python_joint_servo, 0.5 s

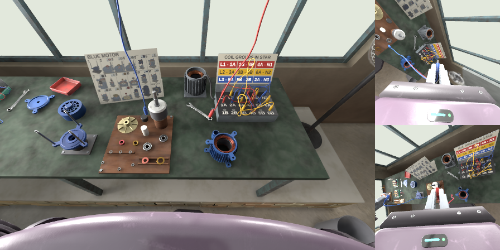R joints 162 30 -118 79 -76 55 -25, 493 -124 578, 40 38 -83, -3 -90 -43, 8. L joints 157 47 -102 92 -77 39 27, 484 150 577, 53 -46 -71, 60 -39 70, 8. Torso joints 637. Base. Head 2 55. Camera 127 2 589, 58 2 -82, 4 -100 0
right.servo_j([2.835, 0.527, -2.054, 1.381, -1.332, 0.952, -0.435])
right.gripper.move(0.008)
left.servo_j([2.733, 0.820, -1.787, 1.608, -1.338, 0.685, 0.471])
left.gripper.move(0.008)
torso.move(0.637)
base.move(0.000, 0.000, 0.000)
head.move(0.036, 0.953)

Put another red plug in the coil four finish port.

right.gripper.move(0.000)
left.servo_j([2.733, 0.821, -1.787, 1.608, -1.338, 0.685, 0.471])
left.gripper.move(0.000)
base.move(0.005, -0.138, 0.001)
head.move(0.037, 0.953)
